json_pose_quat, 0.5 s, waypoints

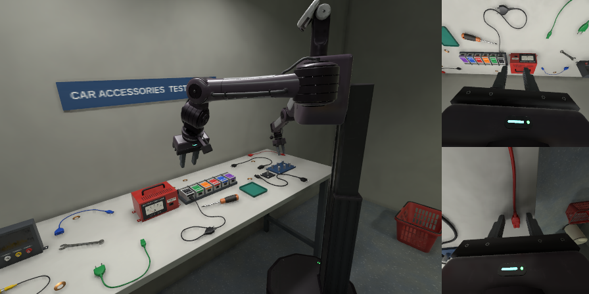R 179 -681 14, -22 20 -95, -67 -74 0, 46. L 521 409 341, 35 -34 -88, 69 72 0, 34. Base. Camera 212 1063 610, 26 -92 -29, -97 -26 -5
{"right": {"position": [0.179, -0.681, 0.014], "rotation": [0.054, -0.922, 0.356, 0.140], "gripper": 0.046}, "left": {"position": [0.521, 0.409, 0.341], "rotation": [0.232, 0.363, 0.898, -0.094], "gripper": 0.034}, "base": [0.000, 0.000, 0.000]}

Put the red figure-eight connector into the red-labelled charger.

{"right": {"position": [0.179, -0.681, 0.012], "rotation": [0.054, -0.923, 0.356, 0.138], "gripper": 0.001}, "left": {"rotation": [0.231, 0.363, 0.898, -0.093]}}
